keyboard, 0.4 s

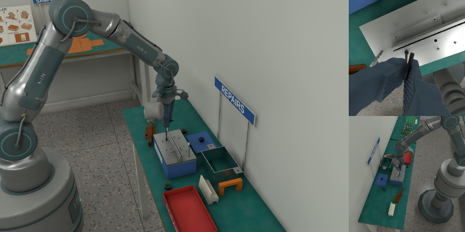R -59 729 1116, -4 100 2, -37 0 -93, 3. Base. Camera 898, -2 53 85, 100 3 0

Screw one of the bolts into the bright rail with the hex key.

> f3 x3
